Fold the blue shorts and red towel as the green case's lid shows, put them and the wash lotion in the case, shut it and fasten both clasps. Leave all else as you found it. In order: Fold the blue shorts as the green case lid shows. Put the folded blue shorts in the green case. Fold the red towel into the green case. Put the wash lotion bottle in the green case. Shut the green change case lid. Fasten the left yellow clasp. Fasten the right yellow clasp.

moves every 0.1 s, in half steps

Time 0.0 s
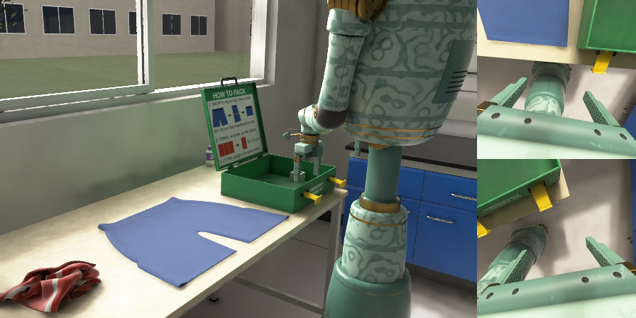C516 R634624714500600500568500573110e690534684 L564630641500600499568500573110e566558571

hold
R494496501502500502500 L492492497
R484490502505498507500 L481482494502500502500
R471482503511498511500 L465470488503500504500
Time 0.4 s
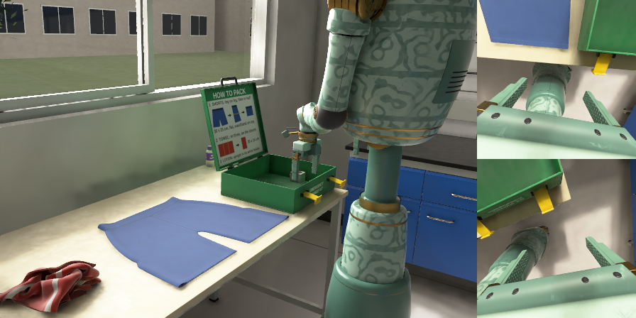C516 R632623714497600503567500574110e691534684 L561628640499600500568500573110e565559570

R461476505514498518500 L452458482505500507500
R455474505516496520500 L444450479507500507500
R453472506516496520500 L442448481507500507500
R451470506516496520500 L440448481505500507500
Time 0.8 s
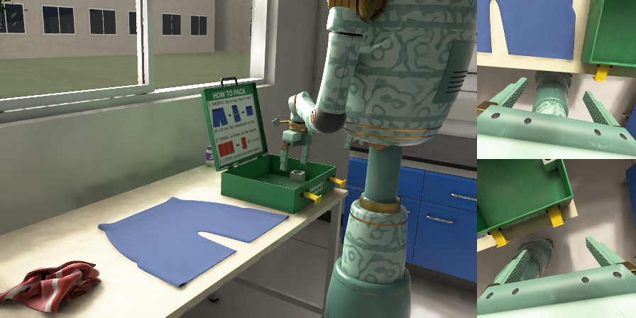C516 R622617716483597514566501576110e693533683 L549617636494600505568500573110e562560562

R451472506516496520500 L442450481505500507500
R453472508516498520500 L442450481505500507500e477500475
R453470506518498520500 L442448481507500507500e475498477
R453470504518496520500 L440448481507500507500e476498479
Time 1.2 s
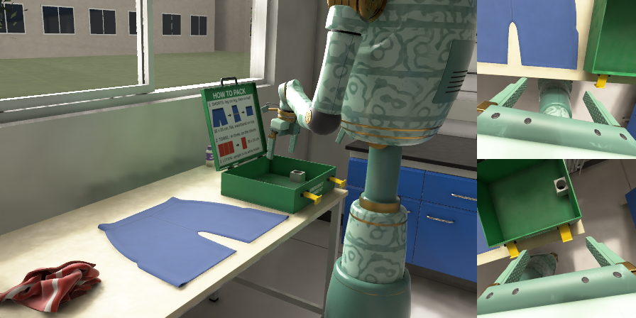C516 R612611717468592525564501577110e693535680 L537606632490599511569499573110e558560557

R453470506515496522500 L442450481505500507500e478498481
R453470508515496522500 L442450481505500509500
R455470507518496520500 L442448481505498509500
R455468505518498520500 L442448481505498507500
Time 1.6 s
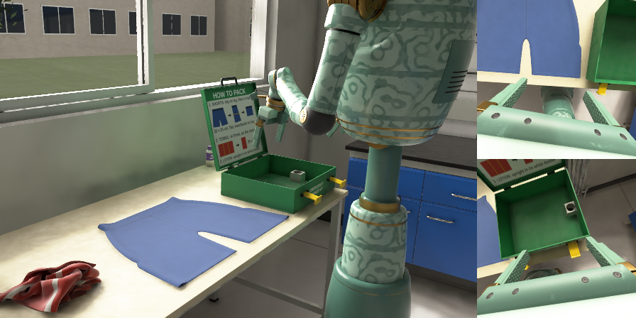C516 R602604719454582534561501579110e693538677 L525595628484598515568500573110e553559553

R453468506516498520500 L442448481507500507500
R453470506516496520500 L442448481507500507500
R453468506518496520500 L442450481505500507500
R455468505517496522500 L442448481505500507500
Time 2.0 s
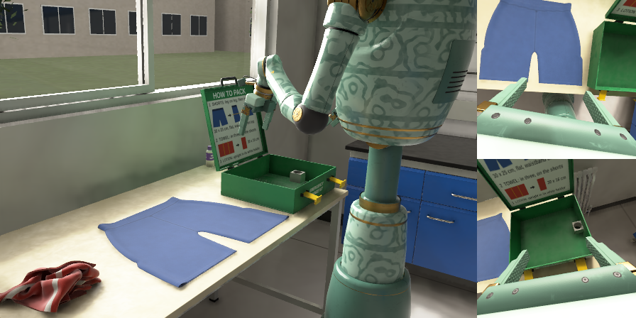C516 R592598720442570542559500581110e690542673 L512584624479596520568500573110e549558551

R455468505515498522500 L442448481507500509500
R461472505514498518500 L450454484505500507500
R469476504510498513500 L459466487503498504500
R482486502507498509500 L475478493
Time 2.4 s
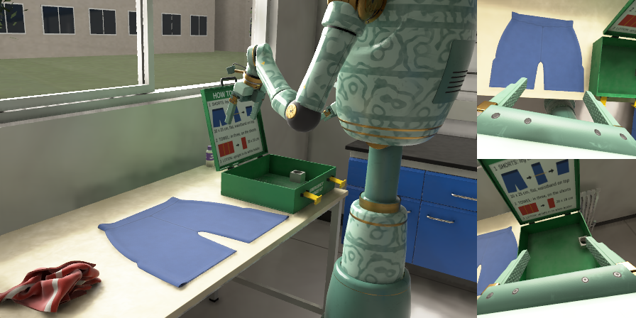C516 R584592721434558547558500582110e687546669 L502575621475594523568500573110e543557550

L492492497502500502500
L500498500
hold
hold
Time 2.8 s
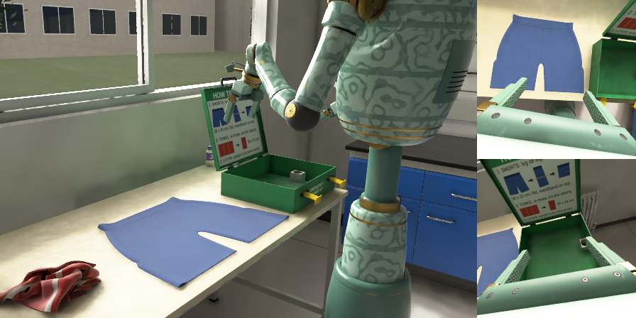C516 R584592721433557547557500582110e687546669 L502575621475594524568500573110e543556550

R498496502500498498500 L508500501498504500500
R494494503500496496495 L520498504498510500495
R489490505499492496500 L533494510498518500500
R485486506499490494494 L547492514496526501500e502500502
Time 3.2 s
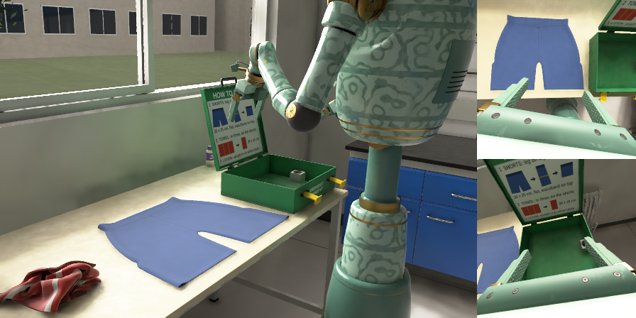C516 R582590722433559544554499584102e686545672 L507574622477594525575501566105e543557550

R483482508499488490500 L556490517496530501500
R481480508497486490497 L556490517496530501494
R481482508497486490500 L556490517496532500500
R483482510499486490497 L556490517496532500497
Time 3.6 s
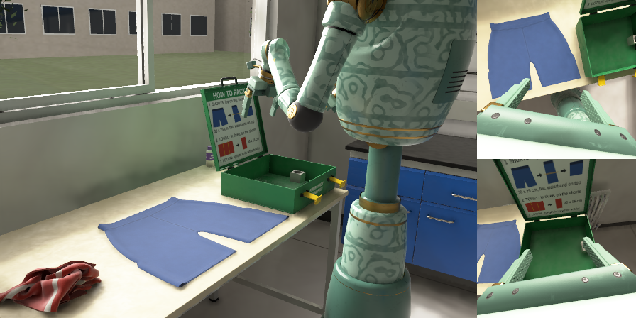C516 R578587723433564538547496588099e684540682 L517572625481595526587503550099e545557552

R483482508499486492500 L554490517496530500500
R483482508497486492497 L556492517496530501497
R483482508497486490500 L556492517496532501500
R485480508497488490497 L556490517496532500497e502500520
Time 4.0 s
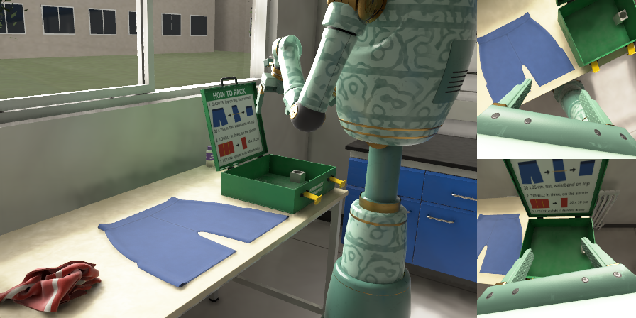C516 R575583725434569530537494593093e680534690 L529570629487595527596506528093e547558555

R485480508499488492500 L556490517496530500500e484494518
R483482508499486492497 L557490515496530501497e470488516
R483482508497486490500 L555492515494530501500e464484518
R483482508497486490497 L555492515494532499497e461482521
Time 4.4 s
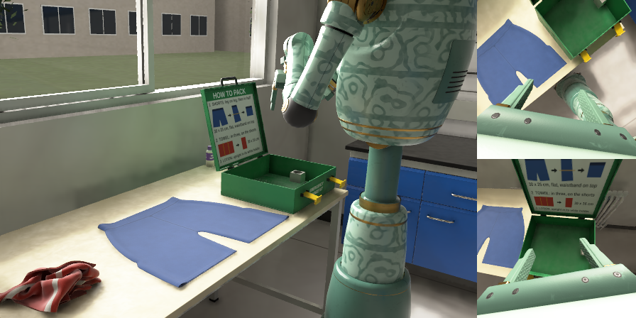C516 R571579727437574522526493596084e676530696 L543568633492596526600507503084e542556559

R483482508499488490500 L557490515496532500500e461480525
R483480508499488492497 L557490515496530500497e462478532
R483480508497486492500 L557490515496530500500e463476536
R483482508497486492497 L557490515496532500497e467474540
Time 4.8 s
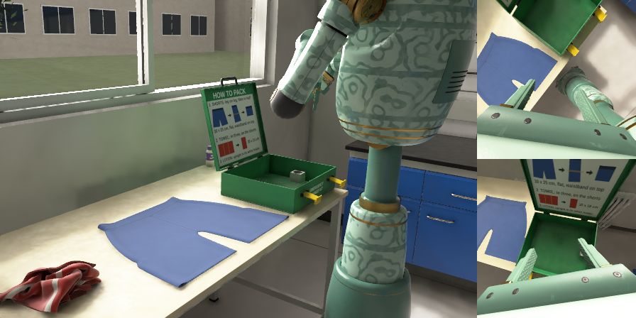C516 R567575729440579515516493598078e670528700 L555566637497597524598508480078e534551565

R485482508499488490500 L557492515496532500500e473472543
R485480508499488490497 L555490515494530499497e478472548
R483480508499486492500 L557490513494530499500e482472550
R483482510499486492497 L557490513496532500497e486470551
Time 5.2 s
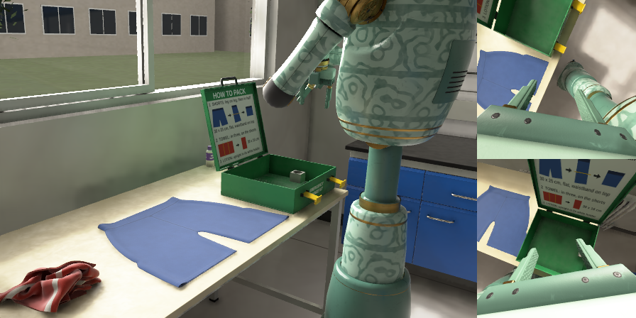C516 R563571731445583509506493600072e664525704 L567565640502598520590507458072e529545576

R483482510497488490500 L557490515496532500500e492470551
R483480508497488490496 L557490515496530500497e497468554
R485480508499486490500 L555490515496530500500e502468553
R485480508499486492497 L555488515496532500497e506468553
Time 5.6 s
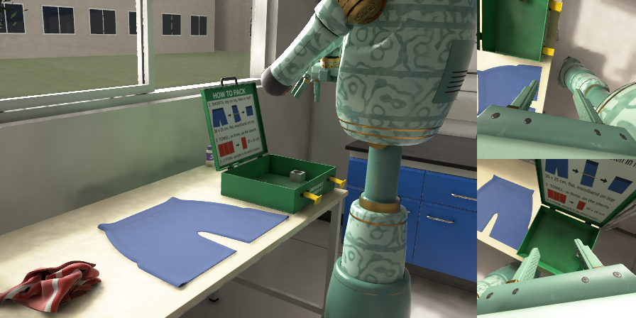C516 R560568733450587503496494600065e656523706 L579563643506599516578506438066e528538587

R485482508499488492500 L557488515496532500500e514474550
R485482508499488490497 L555490515496530500497e527484546
R485480508499486490500 L555490513496530500500e535490541
R483480508499486492497 L555490513496530501497e540490539
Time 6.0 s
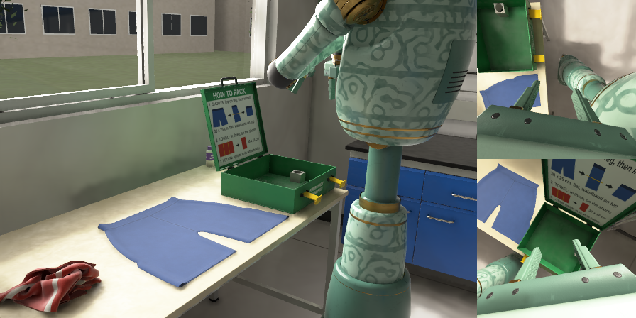C516 R556564735456590497485496599059e648520708 L591561646509599511562503421060e533534597

R485480508499488492500 L555490513496532501500e535484541
R485480508499488490497 L555488515498532500497e531476544
R485480508499488490500 L555490515496530500500e531474542
R483480508499488492500 L555490515496530500500e542480535
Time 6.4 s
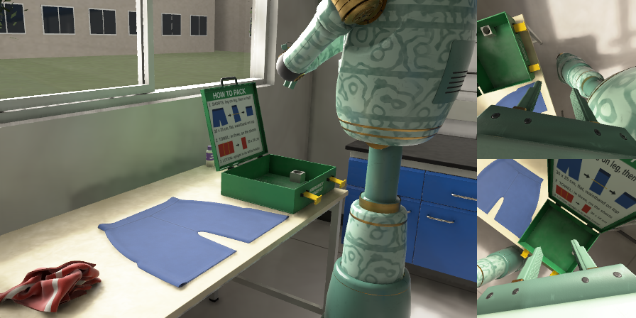C516 R553560737463593493476498597056e639516709 L602559650510599506542501409057e540529607

R485482508499488492500 L549490512498526500500e541486527
R489486505499490494500 L537492507498520500500e528486522
R496490501 L522496503500512500500
R498496500500498498500 L508498501500506500497
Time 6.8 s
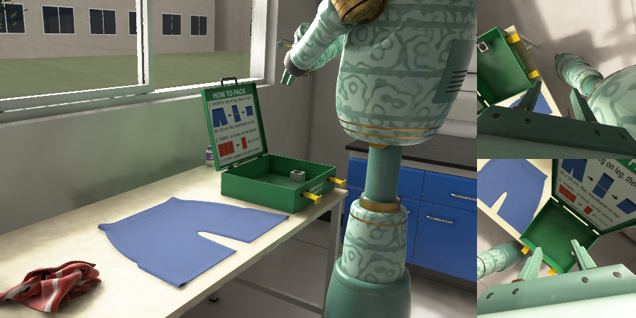C516 R551557738467594490471500596056e633512709 L609557651510599503530500405057e547526611

L502498500500502500497
hold
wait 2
B500500501
B502500506
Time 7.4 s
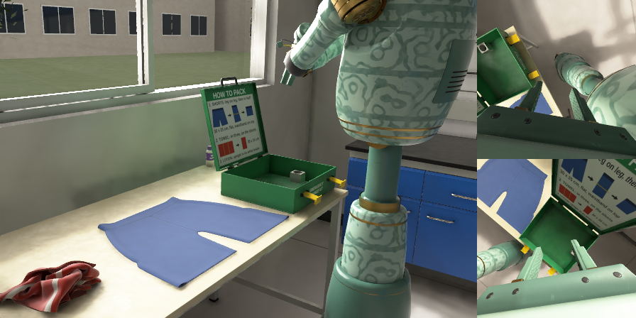C516 R551557738467594490470500595056e632512709 L609557652510599503530500404054e547526612

B506499514
B510498524
B514497534
B518497542
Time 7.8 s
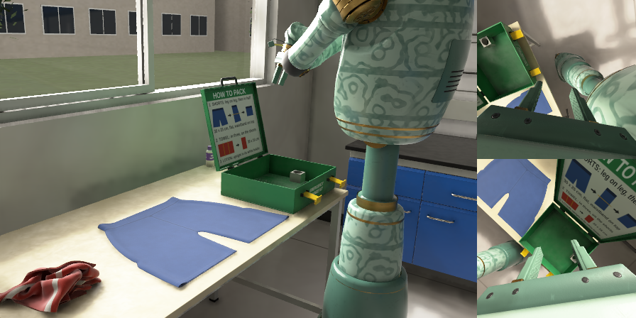C516 R539557737468594488464500593056e622512713 L603557654510599504536500407054e544526610

B521497550
B523497556
B525496561
B527496564
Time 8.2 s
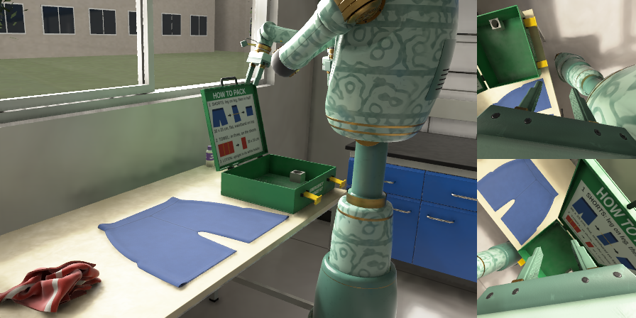C516 R510557730471594483449500586056e596512720 L586557659509599505551500414054e535526606

B528496566
B528497567
B527497566
B526496563
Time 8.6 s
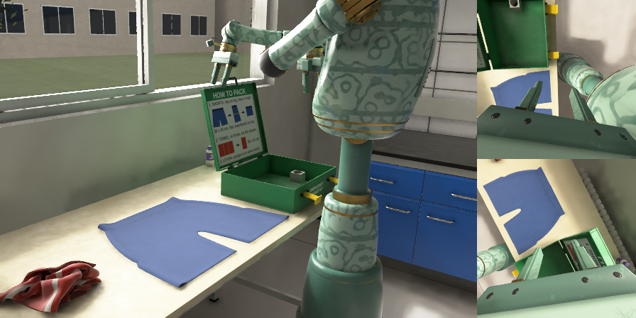C516 R476558716475594477433500575056e563512723 L565557661508599507566500425054e526526599

B524496558
B522497552
B519497546
B516497538
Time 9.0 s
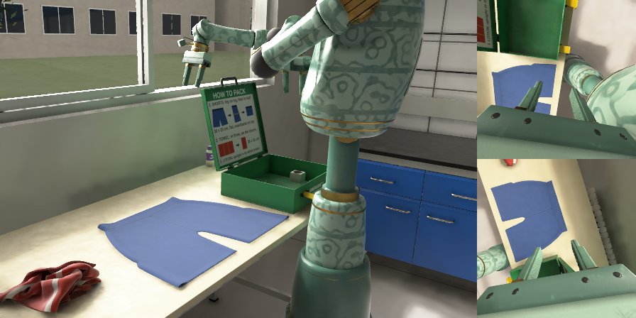C516 R455558702478594474423500564056e537512720 L550557660507599508576500436054e519526592

B512498529
B508499519
B504499509
hold
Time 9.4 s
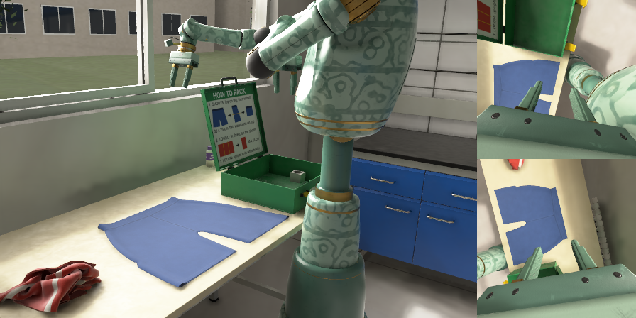C516 R443558692480594472419500558056e526512718 L542557658507599508581500442054e517526589

hold
hold
hold
hold
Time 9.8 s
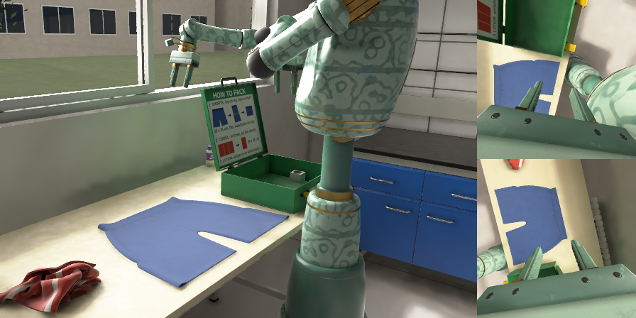C516 R444557693480594472419500558056e526512718 L542557659506599508581500442054e517526589

hold
R502504500 L502504500e490494499
R502512500e500514500 L502512500e480488498
R500518500e500522498 L500520498e476488499
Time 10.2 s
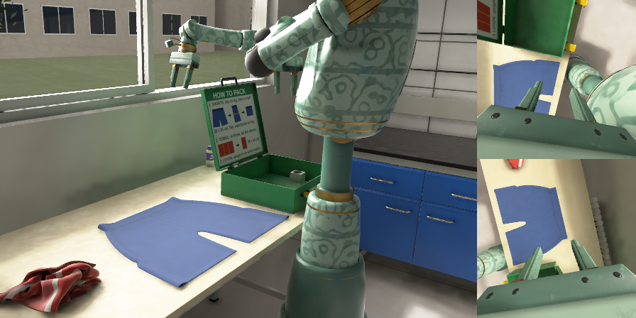C516 R444558693480594472419500558056e527513718 L543558659506599508581500442054e515525589

R500524498e500528498 L500526498e478496499
R500532498e500534500 L500532498e482506500
R502538500e500540500 L500538500e484512500
R502544500e500544498 L502544500e486516500
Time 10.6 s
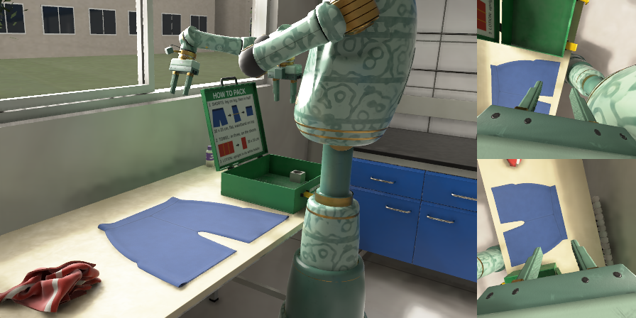C516 R444565693480594472419500558056e527520718 L542565658506599508581500442054e511526589

R500550498e500546498 L502550500e488522499
R500548498e500546498 L500548498e490524501
R500544500e500544500 L500542498e490524501
R500540500e500542500 L500540500e492526501
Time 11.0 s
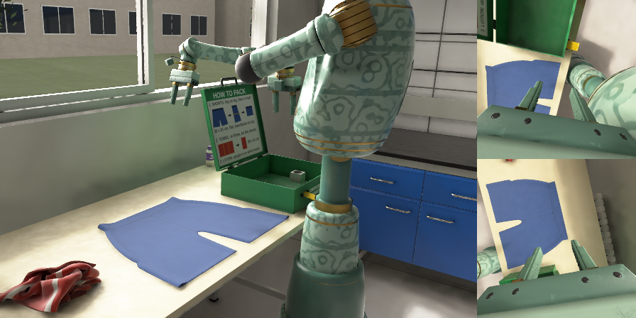C516 R444576693480594472419500558056e527530718 L542576658506599508581500442054e509531589

R502540500e500542502 L502540500e494528501
R502540498e500542502 L502540500e494528501
R502542498e500544500 L502540500e494528501
R500540500e500542500 L500540500e494528501
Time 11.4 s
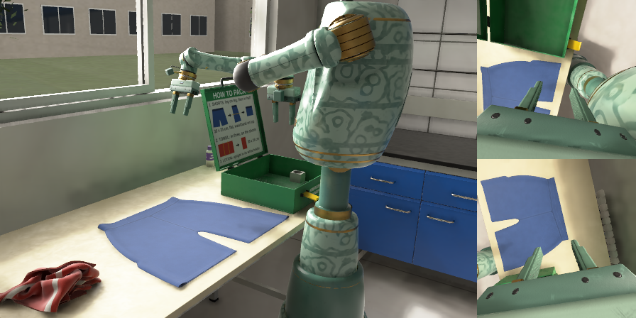C516 R444584693480594472419500558056e527539718 L542584659506599509581500442054e508537589

R500538500e498540502 L500538498e494526501
R500536500e498540502 L500536498e494528501
R500536498e500540502 L500538500e494528501
R502538500e500540502 L500538500e494528503
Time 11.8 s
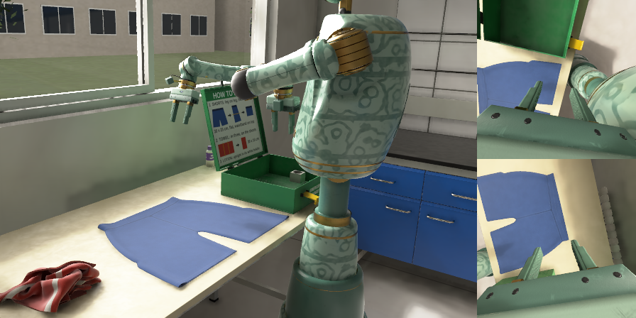C516 R444593692480594472419500558056e526548718 L542593659506599509581500442054e506543590

R502540500e500540502 L502538498e494528503
R502540500e500540502 L502538498e494530503
R500540500e498540502 L500538500e494530503
R500538500e498542502 L500540500e494532503
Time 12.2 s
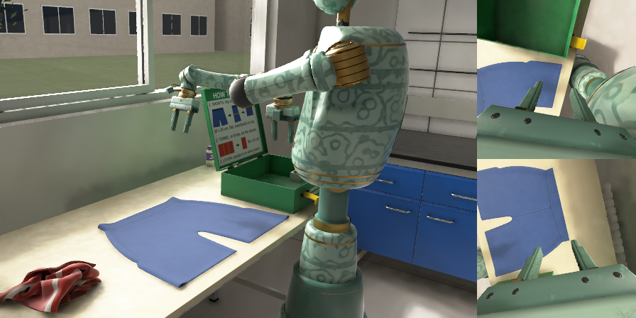C516 R444602693480594472419500558056e526557719 L542602659506599509581500442054e505549590

R500538500e498542504 L500540500e494532503
R502542500e500544504 L500542498e494532503
R502540498e498542504 L502538498e494530503
R500538498e498542504 L502536500e494530503
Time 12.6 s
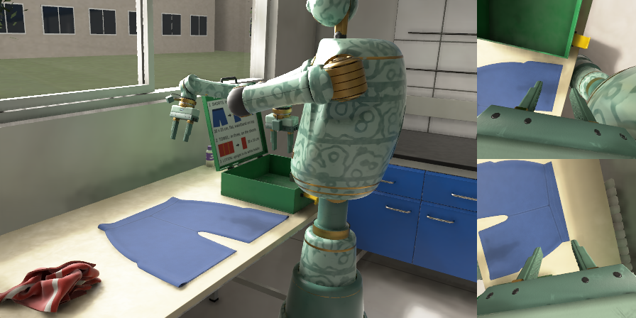C516 R444611693480594472419500558056e526566719 L542610659506599509581500442054e504556591

R500540498e498544504 L500540500e494532503
R500540500e498544504 L500542500e494534503
R500542500e498544504 L500542498e494534503
R502540500e498542504 L500540498e494532503
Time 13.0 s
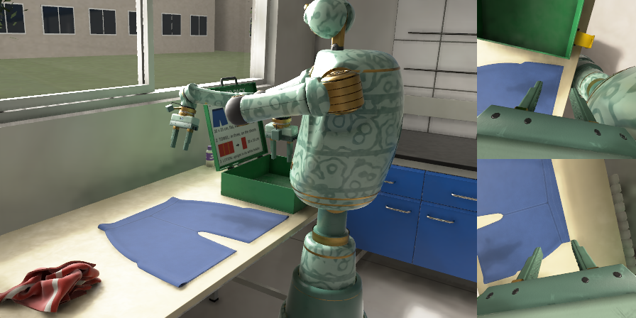C516 R444620693480594472419500558056e526575720 L542619659506599509581500442054e502563592

R502538498e499540506 L502538500e493528505
R500538500e497540506 L502538500e493530505
R500540500e497542506 L500540500e491532505
R502540500e497544506 L500540500e491532505
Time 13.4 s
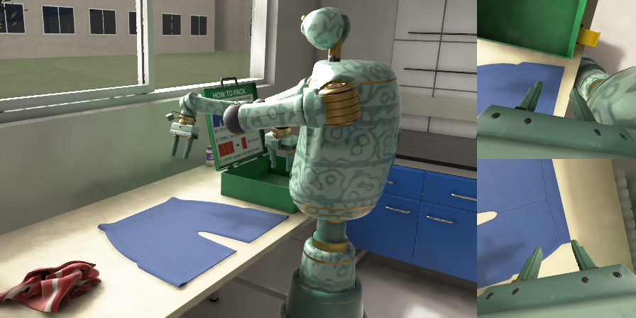C516 R444628693480594472419500558056e526584722 L542628659506599509581500442054e501569593

R502538498e497542506 L502540498e491530505
R502538498e497540506 L500538498e491528505
R500538500e497540506 L500538500e491530505
R500538500e495540505 L500538500500500498500e491534505
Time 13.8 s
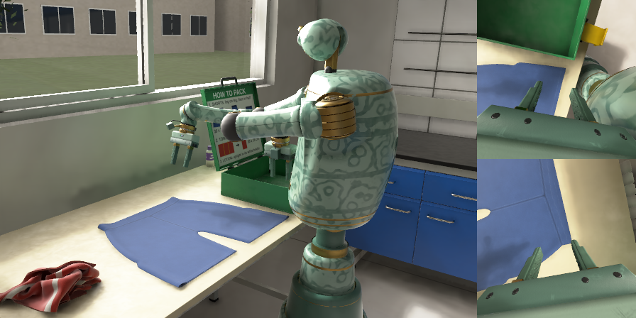C516 R444637693480594472419500558056e526593723 L542636659506599509581500442054e499576594

R500538500e497540508 L500540500e492540503
R502538500e497540508 L500542500499500496500e492544501
R502534498e497540508 L500540500e492546501
R500532498e495538509 L500536500500500498500e490544501
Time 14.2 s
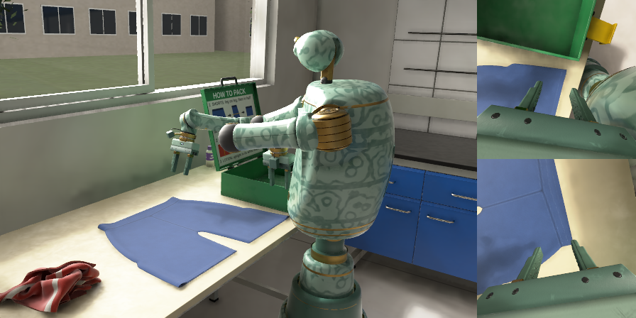C516 R444645693480594472419500558056e525602725 L542645659509599508581498442054e498585594

R500528500e495536511 L500532500500500498500e490540503
R502522502e497528510 L498526500e492532503
R500516504e497518506 L498518502500500498500e494522501
R500510504
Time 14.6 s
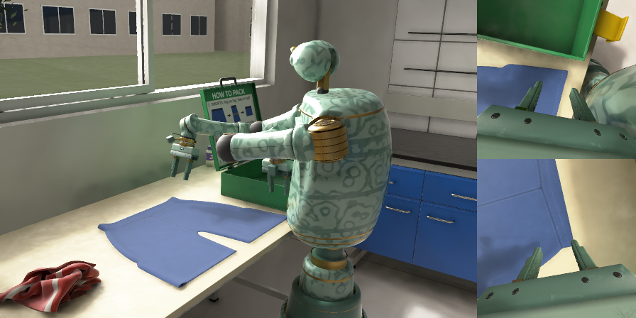C516 R444649692480594472419500558056e524608727 L542651658510599508581497442054e496592594

L502502500
R502502502
hold
hold
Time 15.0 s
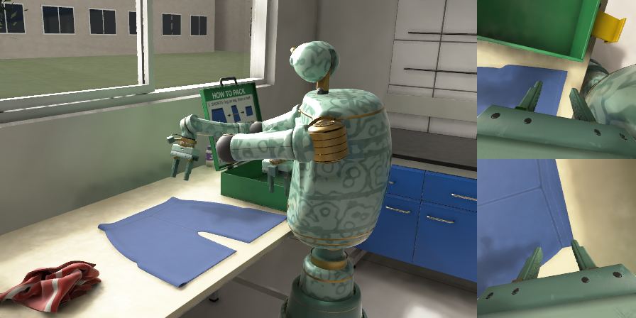C516 R444649692480594472419500558056e524608727 L542651658511599508581496441054e496592594

B500501500
B495507500
B487516500
B481523501
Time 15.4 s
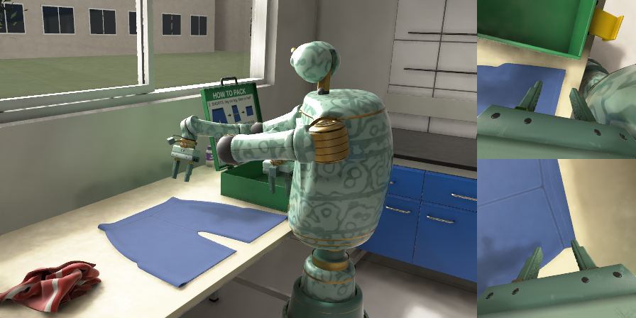C516 R446650690480594472419500558056e527608723 L544651656511599508581496441054e498592591

B481524501
B485518500
hold
hold
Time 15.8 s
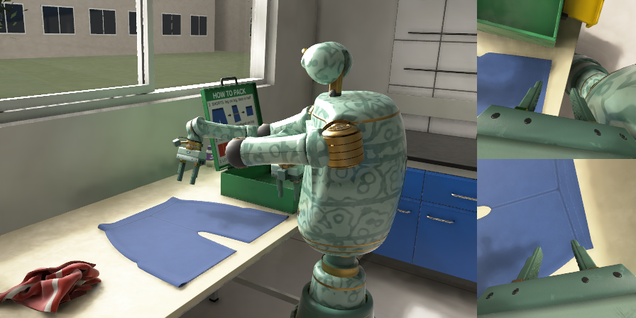C516 R452649681480594473419500558056e532608715 L550651647511599508581496442054e503592583

hold
hold
hold
hold
